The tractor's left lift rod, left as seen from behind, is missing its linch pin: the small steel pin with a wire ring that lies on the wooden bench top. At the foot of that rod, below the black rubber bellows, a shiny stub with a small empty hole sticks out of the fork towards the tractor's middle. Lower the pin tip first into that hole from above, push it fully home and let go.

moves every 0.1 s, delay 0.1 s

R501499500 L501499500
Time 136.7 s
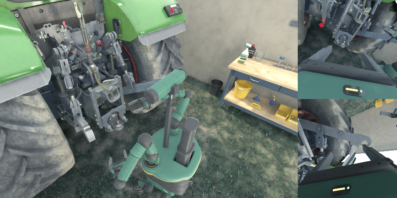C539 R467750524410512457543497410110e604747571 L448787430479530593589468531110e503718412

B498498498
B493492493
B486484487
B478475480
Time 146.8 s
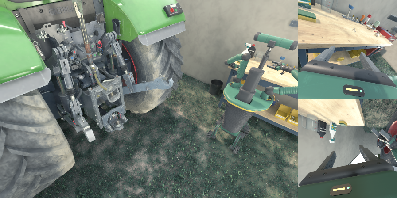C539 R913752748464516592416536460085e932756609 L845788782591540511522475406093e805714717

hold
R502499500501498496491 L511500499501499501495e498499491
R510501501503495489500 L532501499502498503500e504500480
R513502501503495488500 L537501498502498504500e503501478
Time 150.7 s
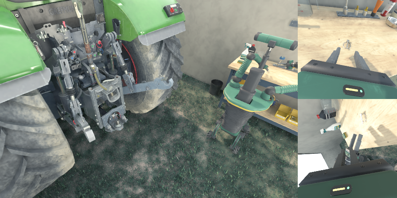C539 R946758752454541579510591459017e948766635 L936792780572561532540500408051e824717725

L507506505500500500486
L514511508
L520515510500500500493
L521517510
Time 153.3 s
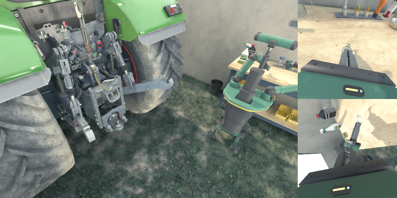C539 R945759754454541579510591459017e948766636 L949795786573561531539499408005e837723731

R490506514 L484474499493511496500e472494522
R489507516 L482478499492514495500e475497524
R488508518 L482479498491516494500
R488508519e503505513 L482480498490517493500
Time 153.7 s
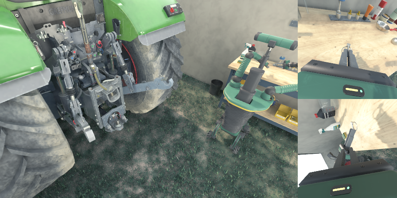C539 R940763761454541579510591459017e949767640 L942785785581558510521487403005e824720739

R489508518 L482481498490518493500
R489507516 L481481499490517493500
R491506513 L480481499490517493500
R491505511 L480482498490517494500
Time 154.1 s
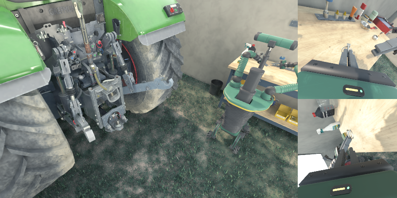C539 R936766768454541579510591459017e950768644 L934777785585550482496473404005e820722746

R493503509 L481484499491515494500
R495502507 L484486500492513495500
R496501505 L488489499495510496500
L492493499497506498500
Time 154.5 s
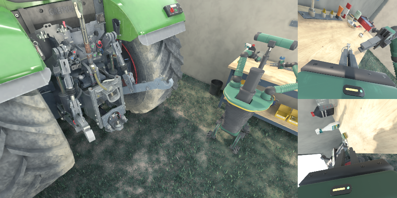C539 R935768771454541579510591459017e950768646 L928772785583541462476464410005e820726754

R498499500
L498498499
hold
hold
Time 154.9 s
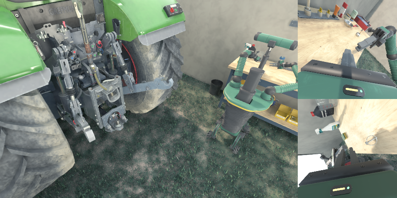C539 R934768772454541579510591459017e950768646 L927771785582540460474463411000e820726755

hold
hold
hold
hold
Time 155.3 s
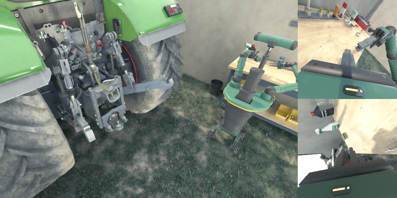C539 R934768772454541579510591459017e950768646 L927771785582540460474463411000e820726755

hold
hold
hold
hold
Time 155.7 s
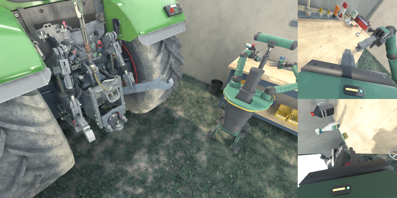C539 R934768772454541579510591459017e950768646 L927771785582540460474463411000e820726755

hold
R502499496 L499499498501502500500
R507499492 L498499496503504501510
R515500485 L498499493506506502508
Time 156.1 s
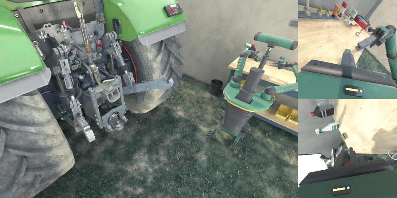C539 R936768770454541579510591459017e950768645 L927771784581542458472464411003e820726756

R522500479 L498500490508509503511
R530501472 L498500488511512504500
R534501468e502512487 L498501487512514504511
R537502465e502512488 L498501486512514504500
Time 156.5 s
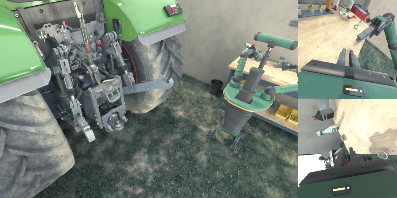C539 R948769759454540579510591459017e950772639 L927772780571552453459476412021e823728756

R537502465e501509490 L498501486512514504507
R536502465e500506492 L498501486513515505500
R535501466e500505496 L497501487513515505507
R531501471 L497501488513514504500
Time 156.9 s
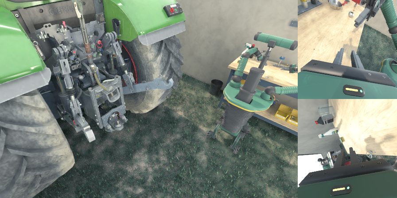C539 R962770746454540579510591459017e951774635 L926773775559564450445487418034e827729756

R525501477 L497501489512514504507
R516500484 L496501489512514504500
R509500490 L497502488512514505505
R503499496 L497503487513514505500
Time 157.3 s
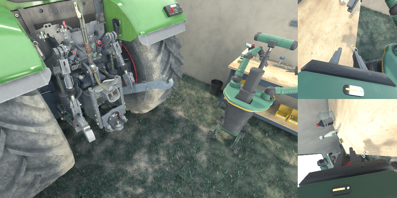C539 R972771737454540579510591459017e950775634 L926774769542577453428497431047e835731754

R500498499 L498505487513515504505
L499507486512515504500
L499508486512514505505
L500509486513514504500
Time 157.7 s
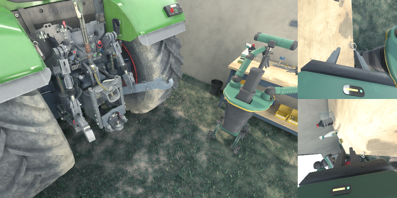C539 R973771737454541579510591459017e950775635 L926777763527588460415503448057e841733751

L500509485513514504504
L500509485513515504500
L500509486512515505505
L500510486512514505500
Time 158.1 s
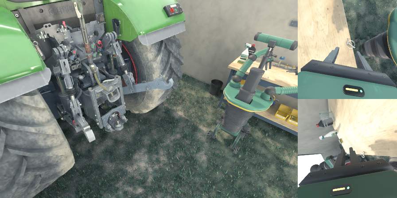C539 R973771737454541579510591459017e950775635 L926782757514595473405506469065e846733745

L500509486513514504504
L500508486513514504500
L500508486512514504503
L501508488511513504500
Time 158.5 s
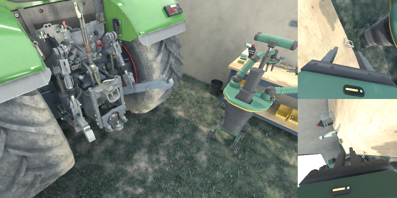C539 R973771737454541579510591459017e950775635 L927785752505599487401504487073e849733740

L500506491510511503500
L499504493507507502500
L499502496504504501500
L499500498502502501500
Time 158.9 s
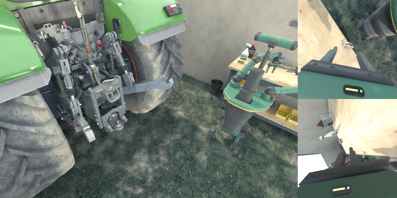C539 R973771737454541579510591459017e950775635 L928788748500600499400500501072e851733735

hold
hold
hold
L497503500
L497509500
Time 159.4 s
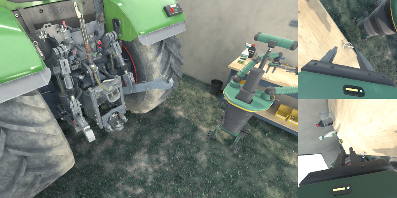C539 R973771737454541579510591459017e950775635 L928789748500600500400500502072e852733734

L496517500
L496522500500501499500
L496524500
L496523500
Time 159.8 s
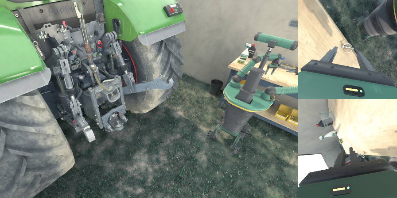C539 R973771737454541579510591459017e950775635 L927797748500600500400500503072e849731735

L497520500
L498515500
L498512500
L498510500
